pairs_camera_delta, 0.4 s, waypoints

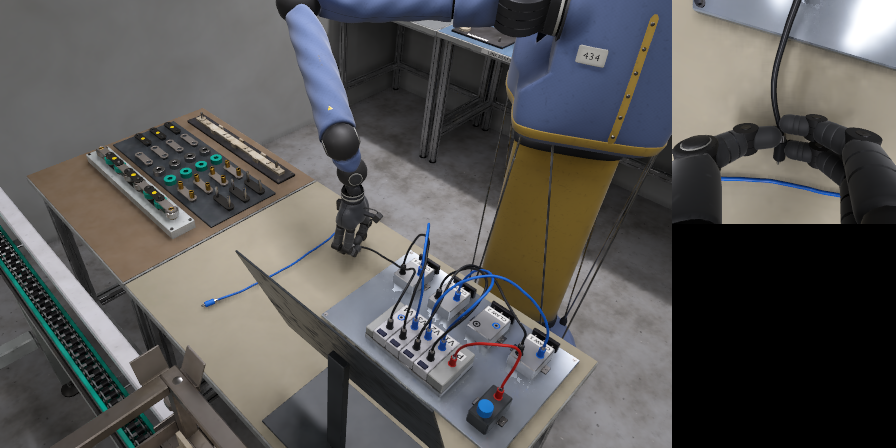R 51 67 1552, 4 75 66, -57 56 -60, 0, tips 0 -14 158, 15 5 160, -15 11 160. Base. Camera 1087, 2 -76 -65

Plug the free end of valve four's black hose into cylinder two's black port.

position x=+9 y=-17 z=-15 rotation rx=-3.6 ry=+5.3 rz=-17.2 thumb thumb_x=+0 thumb_y=+13 thumb_z=-8 index index_x=+0 index_y=-11 index_z=-6 middle middle_x=+0 middle_y=-11 middle_z=-5 | base forward=+0 left=+0 turn_left=+0.0
